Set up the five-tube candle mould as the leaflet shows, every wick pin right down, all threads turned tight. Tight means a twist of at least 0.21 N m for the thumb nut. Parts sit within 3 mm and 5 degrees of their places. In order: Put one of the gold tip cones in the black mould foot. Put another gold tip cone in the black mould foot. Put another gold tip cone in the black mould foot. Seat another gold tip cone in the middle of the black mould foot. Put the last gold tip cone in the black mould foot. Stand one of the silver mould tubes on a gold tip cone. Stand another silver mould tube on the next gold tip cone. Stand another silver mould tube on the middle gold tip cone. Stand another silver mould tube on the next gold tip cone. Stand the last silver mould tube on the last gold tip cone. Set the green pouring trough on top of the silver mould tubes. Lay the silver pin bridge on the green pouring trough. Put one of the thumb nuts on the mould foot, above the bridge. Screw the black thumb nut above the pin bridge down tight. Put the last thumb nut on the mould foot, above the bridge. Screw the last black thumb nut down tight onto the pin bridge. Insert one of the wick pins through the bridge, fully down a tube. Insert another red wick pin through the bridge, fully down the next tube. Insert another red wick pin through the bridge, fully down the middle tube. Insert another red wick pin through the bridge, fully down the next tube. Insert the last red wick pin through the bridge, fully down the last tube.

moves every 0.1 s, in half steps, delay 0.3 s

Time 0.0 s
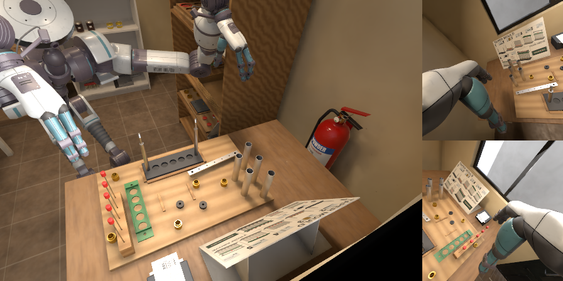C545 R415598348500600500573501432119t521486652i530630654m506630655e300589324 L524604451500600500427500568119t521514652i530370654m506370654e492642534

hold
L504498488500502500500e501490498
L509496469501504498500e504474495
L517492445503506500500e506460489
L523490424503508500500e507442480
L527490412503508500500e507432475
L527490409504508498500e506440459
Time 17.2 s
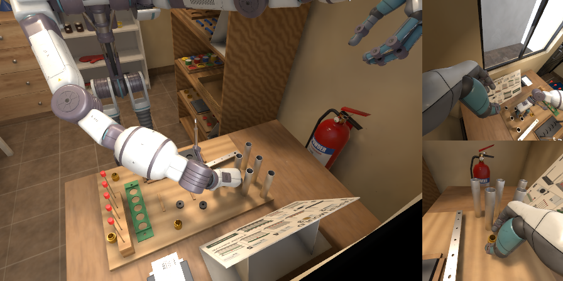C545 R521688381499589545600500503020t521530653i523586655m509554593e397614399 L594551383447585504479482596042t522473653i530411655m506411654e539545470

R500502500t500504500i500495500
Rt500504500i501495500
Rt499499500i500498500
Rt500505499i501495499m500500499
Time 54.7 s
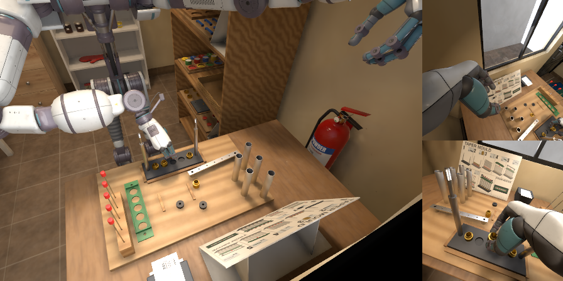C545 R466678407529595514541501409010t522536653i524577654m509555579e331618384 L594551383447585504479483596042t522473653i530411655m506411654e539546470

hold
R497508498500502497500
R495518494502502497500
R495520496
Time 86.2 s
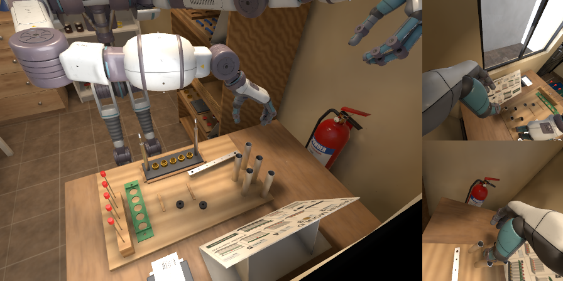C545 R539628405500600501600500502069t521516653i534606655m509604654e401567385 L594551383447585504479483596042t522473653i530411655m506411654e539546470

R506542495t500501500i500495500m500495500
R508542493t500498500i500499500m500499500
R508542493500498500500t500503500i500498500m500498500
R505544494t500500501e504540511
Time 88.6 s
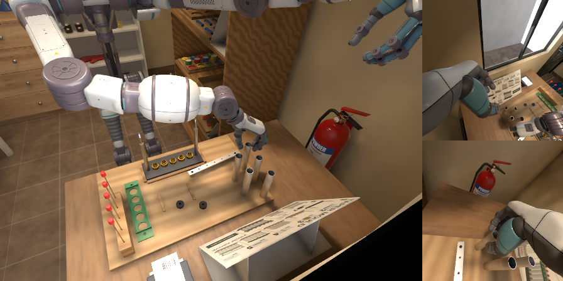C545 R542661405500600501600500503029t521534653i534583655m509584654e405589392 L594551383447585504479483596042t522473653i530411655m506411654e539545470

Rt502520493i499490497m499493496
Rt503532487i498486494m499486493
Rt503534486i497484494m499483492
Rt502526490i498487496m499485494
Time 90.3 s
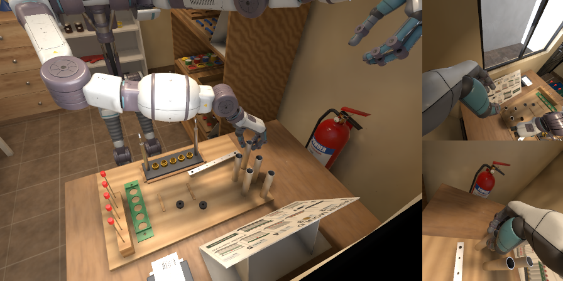C545 R542658405500600501600500503016t522541652i534575654m508579654e404587391 L594551383447585504479483596042t522473653i530411655m506411654e539546470

R408464475502534501500t502527490m500484493
R400466476502538501500e412478453
R397468477500538500500e413478459
R400470476502538501500e416482466
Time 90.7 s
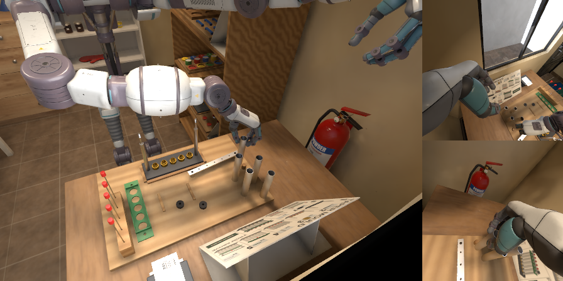C545 R533651403500600500600500492015t522541652i534574653m508579654e395583384 L594551383447585504479483596042t522473653i530411655m506411654e539546470

R401474475500538503500e421488472
R403480476500538503500e427492477
R404488477500538503500e431498482
R406494478500538503500t501526490m499485493e435500486
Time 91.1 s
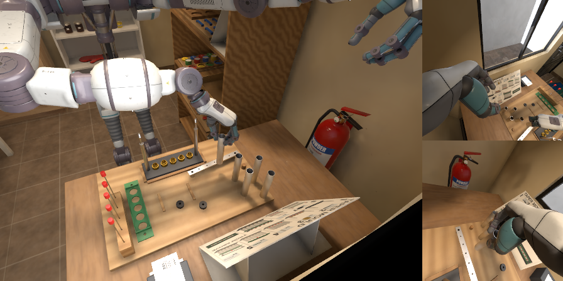C545 R512644398501600501594499465015t522541652i533574654m509579654e376579375 L594551383447585504479483596042t522473653i530411655m506411654e539545470

R405502483500538503500e437504490
R402508490500538503500e439508494
R399512493500538503500e438510495
R398516495500538503500e438512498
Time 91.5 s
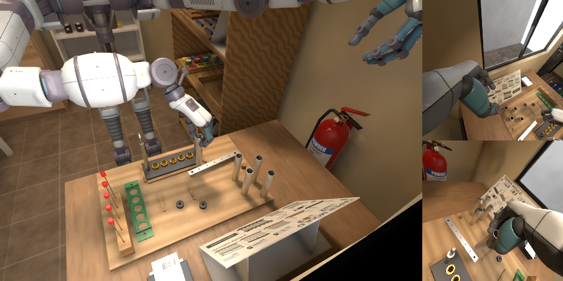C545 R491641393501600501580499440015t522541652i533574654m509579654e360579371 L594551383447585504479483596042t522473653i530411655m506411654e539546470

R397520497501538506500e442516501
R401520497501536506500e445516503
R423520499500528503500e456514504
R447520500500520503500
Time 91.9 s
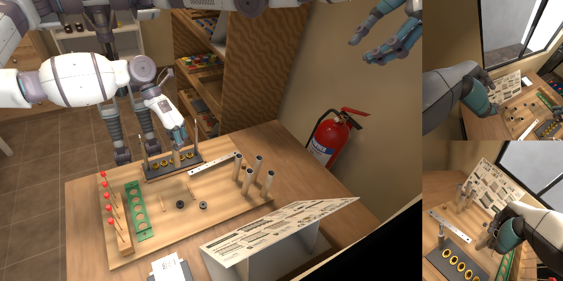C545 R470643391502600501561500420015t521541652i533574654m508579654e346581370 L594551383447585504479483596042t522473653i530411655m506411654e539546470

R474514501
R492506501
hold
hold
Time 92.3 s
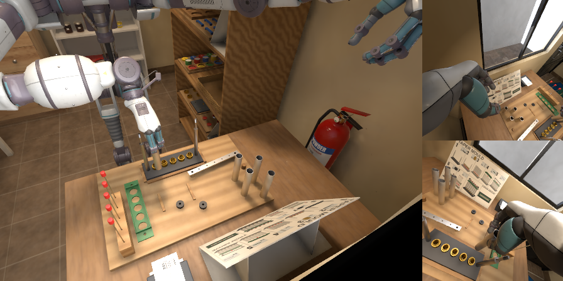C545 R453646391501600501542500409015t521541652i533574654m508579654e335585371 L594551383447585504479483596042t522473653i530411655m506411654e539545470

R493502515499500502500
R488502531
R485508539
R485514539t501526490i498488496m500484493e506512502
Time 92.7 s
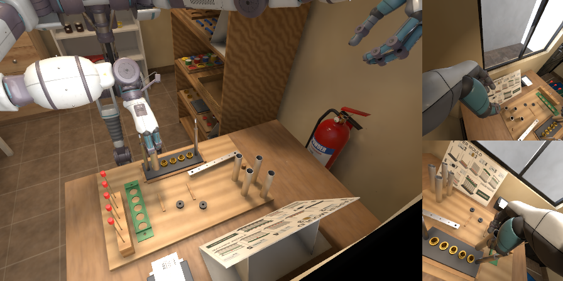C545 R452647391500600501542501409015t521541652i533574654m508579654e335585371 L594551383447585504479483596042t522473653i530411655m506411654e539545470

R488522529499500502500e506512502
R495524516e505514504
R500516507500500500500e500508503
hold
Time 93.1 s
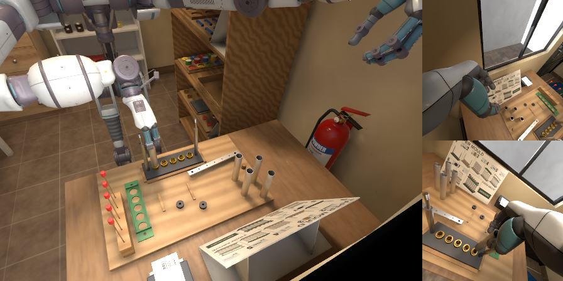C545 R449649398500600500542501409015t521541652i533574654m508579654e336587371 L594551383447585504479483596042t522473653i530411655m506411654e539545470

hold
Rt500525491i498489496
hold
R503498500
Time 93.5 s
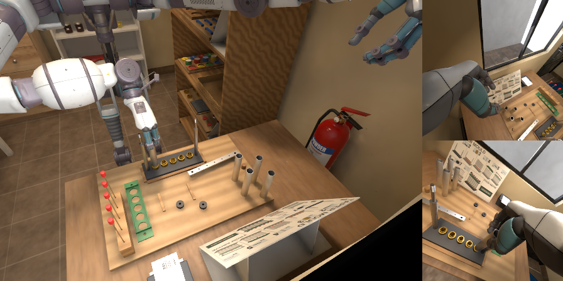C545 R449652401499600500541500409015t521541652i533574654m508579654e336589372 L594551383447585504479483596042t522473653i530411655m506411654e539545470

R504498501
R503500500
R502504501t500524491i498490496m500485493
R500506500
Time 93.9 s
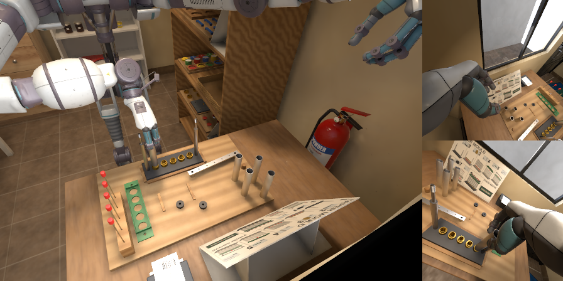C545 R449652401499600500541500409015t521541652i533574654m508579654e336589372 L594551383447585504479483596042t522473653i530411655m506411654e539545470

R500508500
R500510500
R499514502t501526490i498489496m500484493
Rt501527490m500483493
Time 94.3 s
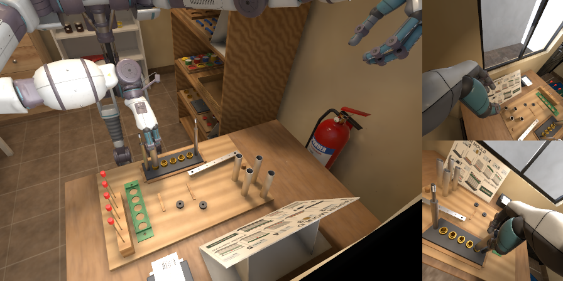C545 R449653400499600500541500409015t521541652i533574653m509579654e337590372 L594551383447585504479483596042t522473653i530411655m506411654e539545470

R498514499t502529489i498488496
Rt502530488
hold
R497510500t502529489
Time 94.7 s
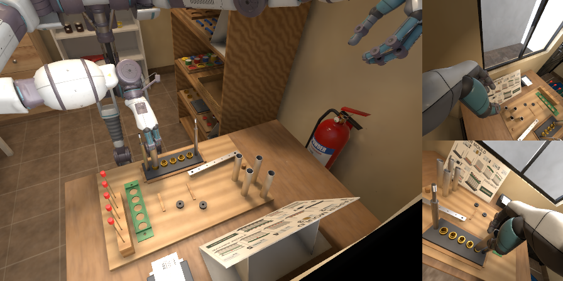C545 R450653401500600500541500409015t521541652i534574653m509579654e337590372 L594551383447585504479483596042t522473653i530411655m506411654e539545470

R497498500
R498486499500500500500
R501478498t502528490
R503478500t502526490i497489496e504482495
R502488501t502525491i497490497m498483493
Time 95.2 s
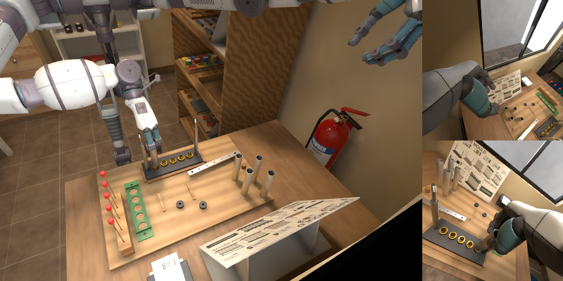C545 R450653401499600500541500409015t521541652i534574653m510579654e337590372 L594551383447585504479482596042t522473653i530411655m506411654e539545470

R500496500t502524491m498484493
hold
Rt501523492i499490496
hold
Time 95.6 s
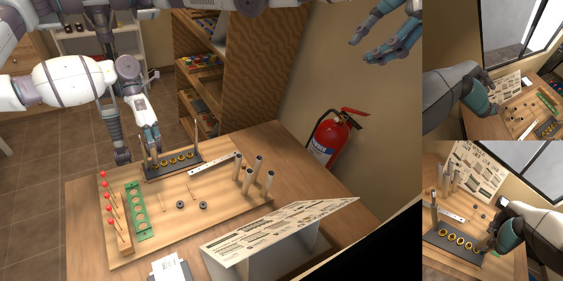C545 R450649400500600499541500409015t521541652i533574654m509579654e337588371 L594551383447585504479483596042t522473653i530411655m506411654e539545470

R496508499501500498500
R492516497
R494514498500500497500t502524491
hold
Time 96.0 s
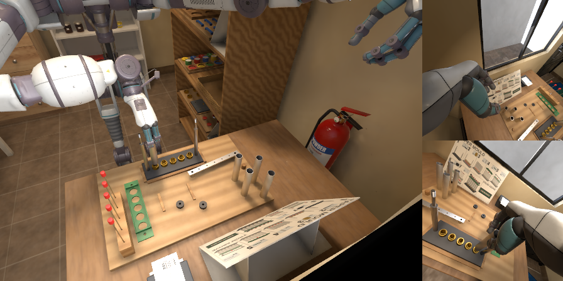C545 R450649400500600500541500409015t521541652i534573653m508579654e337588371 L594551383447585504479483596042t522473653i530411655m506411654e539545470

hold
Rt502526490i497490496m500483492
R500502500
R497502500
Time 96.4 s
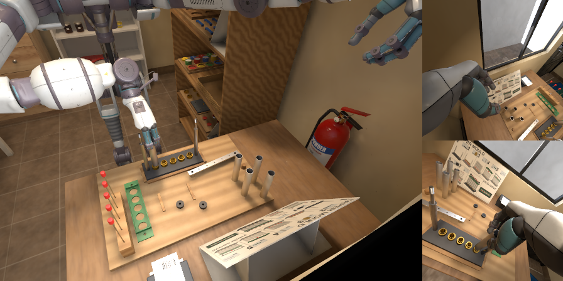C545 R449651400501600500542499409015t521541652i534573653m508579654e335589372 L594551383447585504479483596042t522473653i530411655m506411654e539545470

R494502501t502527490i498489496
R496504502
R499504502
R500506500
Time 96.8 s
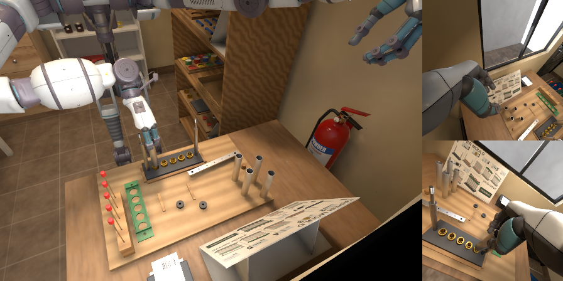C545 R449651400501600500541499409015t521541652i533573653m509579654e335589372 L594551383447585504479483596042t522473653i530411655m506411654e539545470

R500508500
R500512500
R500512500
hold
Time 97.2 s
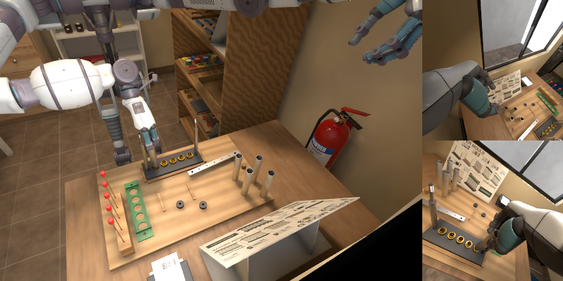C545 R448652400501600500541499409015t521541652i533573653m509579654e334590372 L594551383447585504479483596042t522473653i530411655m506411654e539545470

hold
hold
Rt501513496i499495498m500491496
Rt501500500i500499500m500499500
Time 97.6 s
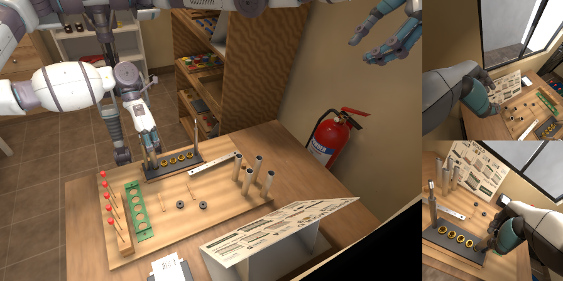C545 R448654400501600500541499409015t521541652i533573653m509579654e334591372 L594551383447585504479483596042t522473653i530411655m506411654e539545470

Rt500499500i500501500m500501500
hold
Rt500500499i500501500m500501500
Ri500501500m500501500
Rt500496500i500505500m500505500
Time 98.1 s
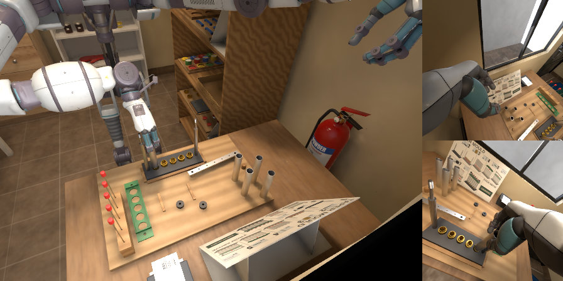C545 R448654400501600500541499409019t521538653i534575654m509581654e334591372 L594551383447585504479483596042t522473653i530411655m506411654e539545470

Rt500492501i500509501m500507500
Ri500509501
R500502500t500496501i500505501m500501500
R500490500m500498500
R500470500e502482494
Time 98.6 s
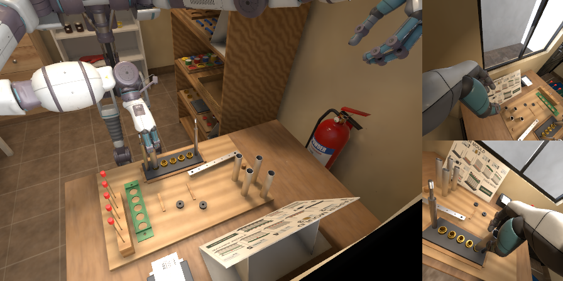C545 R448654400501600500541499409031t521533653i534582654m509587654e334591372 L594551383447585504479483596042t522473653i530411655m506411654e539545470

R500458500500496500500t501497500i500503500m500502500e499470492
R501460498500488500500t501496500i500504500
R506460495500478500500
R514456491502468501500
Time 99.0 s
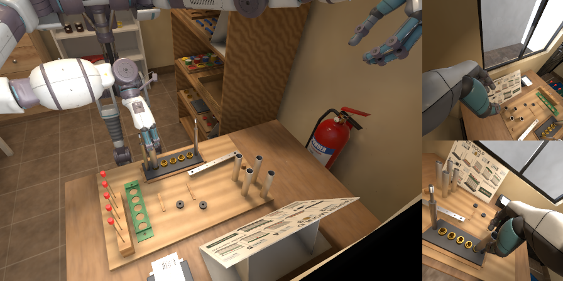C545 R448650400502600500542499409034t521531653i534585655m509586654e334590372 L594551383447585504479483596042t522473653i530411655m506411654e539545470

R526452482502464501500
R538450474500462500500e489450491
R554448466500460500500e502450491
R570448455503462500500e513454493
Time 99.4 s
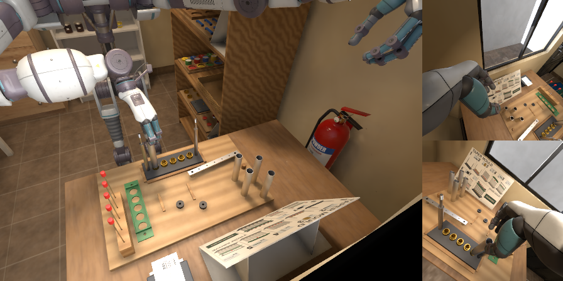C545 R450642399501600500558500418041t521527653i534589655m509589654e331583370 L594551383447585504479483596042t522473653i530411655m506411654e539545470

R579452450503462500500e526460495
R580460448501462498500e534466496
R579468450500462497500
R578478454501462498500
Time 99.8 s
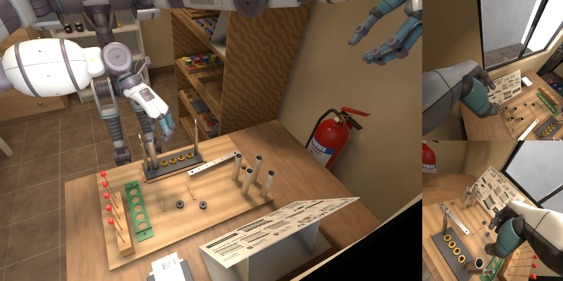C545 R462631391500600501578500437042t521527653i534589655m509589654e332572369 L594551383447585504479483596042t522473653i530411655m506411654e539545470

R577486456501460498500
R578496461500460497500
R576508470500462497500
R576518483500462497500
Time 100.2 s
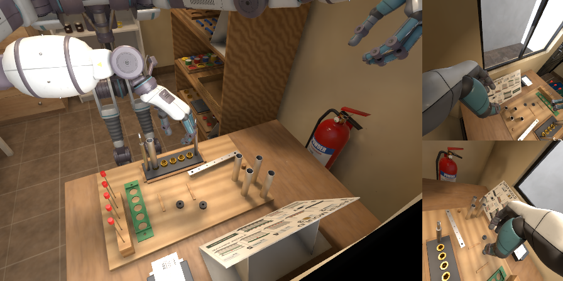C545 R479625381500600501592501462042t521527653i534589655m509589654e341566368 L594551383447585504479483596042t522473653i530411655m506411654e539546470

R576528493501462498500
R576536503500462500500e579526515
R577540511498462499500e583530520
R577546518498462499500e586538526
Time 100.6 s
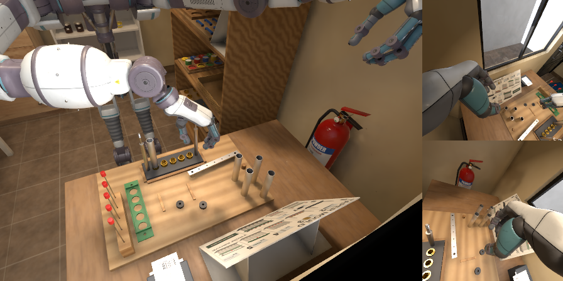C545 R495627376500600501599500490042t521527653i534589655m509589654e354568369 L594551383447585504479483596042t522473653i530411655m506411654e539545470

R577552524498462499500e590546534
R577554528498462499500e595548540
R578554530500464500500e598546550
R575556530500464500500e603542559
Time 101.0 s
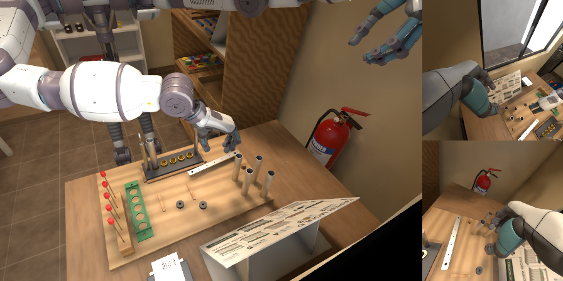C545 R511636378500600501598500518042t521527653i534589655m509589654e372574373 L594551383447585504479483596042t522473653i530411655m506411654e539545470

R567554528498468499500e593534559
R551544522498474499500e574524549
R529530512498484499500e546516532
R510512503
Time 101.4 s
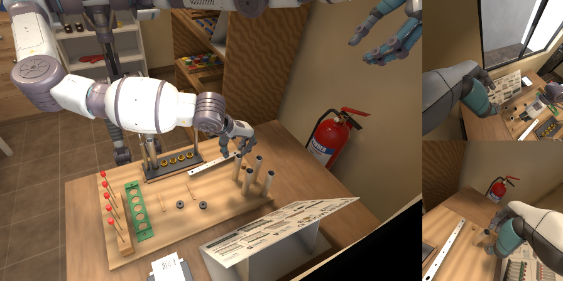C545 R528648384500600502590500544042t522527653i534589655m509589654e394584384 L594551383447585504479483596042t522473653i530411655m506411654e539546470

hold
R499498502
hold
hold
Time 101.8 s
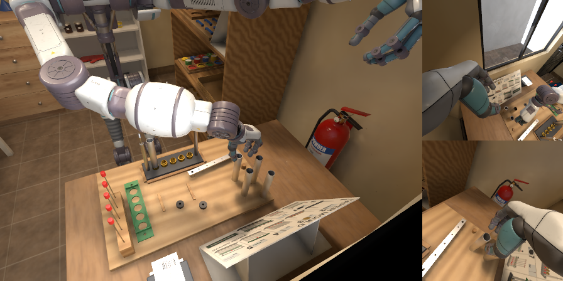C545 R534652386500600501585499553042t522527653i534589655m509589654e405588391 L594551383447585504479483596042t522473653i530411655m506411654e539546470

R501500498
R501500498
R501500498
hold
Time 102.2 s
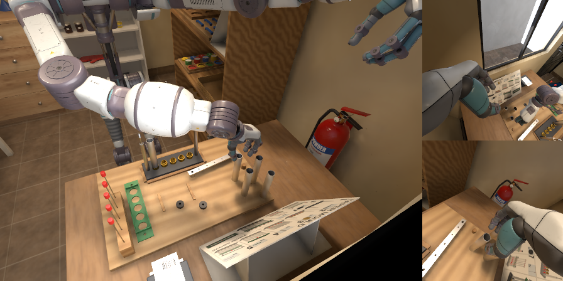C545 R533652386500600501585499553042t522527653i534589655m509589654e405588391 L594551383447585504479483596042t522473653i530411655m506411654e539546470

hold
hold
R494508511
R487518520
R488528516
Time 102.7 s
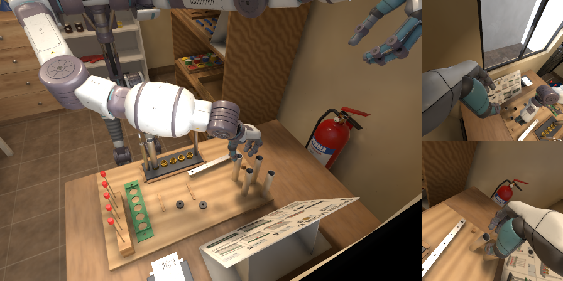C545 R534652386500600501585499553042t522527653i534589655m509589654e405588391 L594551383447585504479483596042t522473653i530411655m506411654e539546470

R494532505t500504500i500498500m501499500
R499534502t500507500i500494500m500495500
R500532500t500510500i500491500m500492500
R500520500t500511500i500489500m500490500
